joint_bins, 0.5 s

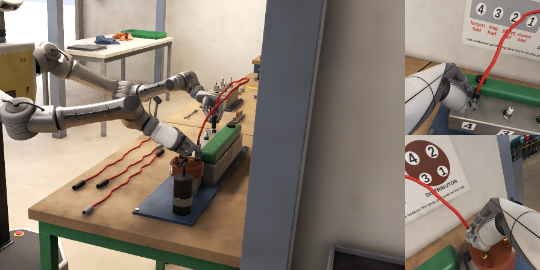R joints 69 34 -47 60 -150 45 -71, 919 -91 155, 57 61 -55, 74 -68 2, 2, tips 17 39 133, 17 65 136, 7 49 67, -11 47 60. L joints 44 44 -19 83 50 -55 64, 838 324 135, 32 -65 -69, -91 -42 -2, 2, tips 17 -38 134, 17 -64 135, 7 -48 68, -11 -47 60. Torso joints 646. Base. Camera 1415 -1452 673, -31 90 -31, 94 35 6

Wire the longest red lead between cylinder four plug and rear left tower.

125 125 132 125 125 126 125 0 126 128 128 128 128 128 128 128 128 128 128 128 128 127 127 125 128 130 126 0 130 127 126 128 127 130 128 128 128 128 128 128 128 128 128 128
